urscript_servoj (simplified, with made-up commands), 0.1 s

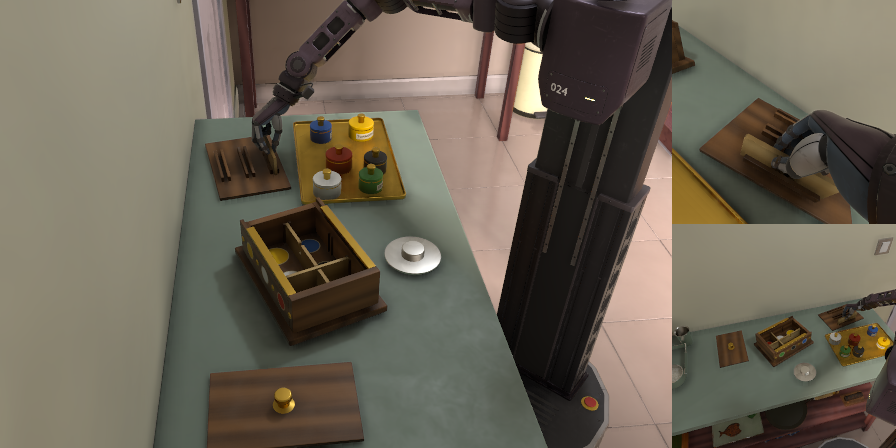R joints 79 92 -123 71 157 -14 -32, 368 -590 52, 17 26 -95, 84 -55 0, 1, tips 12 33 104, 20 47 105, 4 47 105, -8 33 51, -18 33 45. Torso joints 831. Base. Camera 1314 406 914, -60 -50 -62, -65 76 1
servoj([1.3768, 1.5988, -2.1430, 1.2365, 2.7357, -0.2509, -0.5670])
rq_move(251)
set_thumb([0.012, 0.033, 0.104])
set_index([0.020, 0.047, 0.105])
set_middle([0.004, 0.047, 0.105])
set_ring([-0.008, 0.033, 0.051])
set_little([-0.018, 0.033, 0.045])
set_torso([0.831])
set_base([0.000, 0.000, 0.0000])

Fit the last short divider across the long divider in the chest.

servoj([1.3770, 1.5991, -2.1426, 1.2366, 2.7345, -0.2514, -0.5664])
rq_move(255)
set_thumb([0.015, 0.054, 0.095])
set_index([0.018, 0.036, 0.101])
set_middle([0.004, 0.038, 0.100])
set_ring([-0.008, 0.030, 0.054])
set_little([-0.017, 0.033, 0.045])
set_base([0.000, 0.000, 0.0002])
